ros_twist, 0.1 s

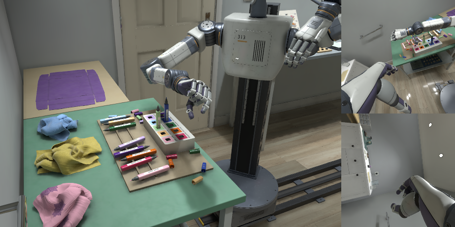R 737 -28 1050, 88 26 -40, 3 81 59, 16, tips 15 25 124, 15 69 125, 6 43 74, -10 40 66, -21 39 60. L 412 212 1162, -19 -9 -98, -87 47 13, 96, tips 15 12 123, 21 -106 124, 4 -106 125, -13 -107 122, -28 -104 102. Base. Camera 1511 245 1456, -81 -38 -45, -42 91 0

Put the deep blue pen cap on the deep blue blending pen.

right_twist: {linear: {x: -0.091, y: 0.121, z: -0.190}, angular: {x: -1.01, y: 0.50, z: 0.54}}
right_gripper: {position: 0.016}
right_thumb: {thumb_x: 0.000, thumb_y: 0.000, thumb_z: 0.000}
right_index: {index_x: 0.000, index_y: 0.000, index_z: 0.000}
right_middle: {middle_x: 0.000, middle_y: 0.000, middle_z: 0.000}
right_ring: {ring_x: 0.000, ring_y: 0.000, ring_z: 0.000}
right_little: {little_x: 0.000, little_y: 0.000, little_z: 0.000}
left_twist: {linear: {x: 0.000, y: 0.000, z: 0.000}, angular: {x: 0.00, y: 0.00, z: 0.00}}
left_gripper: {position: 0.096}
left_thumb: {thumb_x: 0.000, thumb_y: 0.000, thumb_z: 0.000}
left_index: {index_x: 0.000, index_y: 0.000, index_z: 0.000}
left_middle: {middle_x: 0.000, middle_y: 0.000, middle_z: 0.000}
left_ring: {ring_x: 0.000, ring_y: 0.000, ring_z: 0.000}
left_little: {little_x: 0.000, little_y: 0.000, little_z: 0.000}
cmd_vel: {linear: {x: 0.000, y: 0.000}, angular: {z: 0.00}}
